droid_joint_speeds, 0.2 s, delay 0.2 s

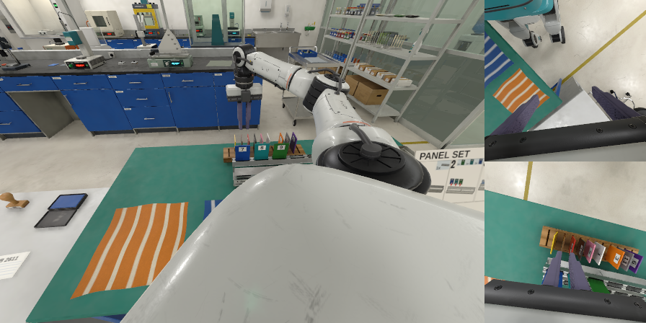R joints 77 79 -66 64 -97 99 36, 405 -645 176, 0 0 -100, -79 -61 0, 18. L joints 128 40 -101 103 -59 97 -118, 406 173 338, 0 0 -100, 0 100 0, 128. Torso joints 393. Base. Head -62 42. Camera 109 -74 549, 35 -66 -67, -88 -47 0

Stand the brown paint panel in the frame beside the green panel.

[-0.22, 0.00, -0.05, 0.02, 0.09, -0.26, 0.03, 0.86, 0.00, 0.00, 0.00, 0.00, 0.00, 0.00, 0.00, 0.00, 0.000, 0.000, 0.000, 0.00, 0.00, 0.00]
